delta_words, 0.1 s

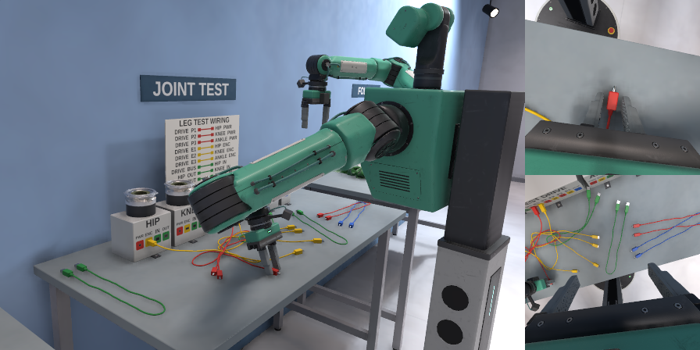R 197 147 1509, 0 100 0, 70 0 72, 110. L 50 522 1091, 30 93 -22, -59 0 -81, 29. Camera 537, 1 22 97, 100 -4 0

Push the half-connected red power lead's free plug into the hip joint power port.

R right 0 tipaway 0 L right 0 close 28
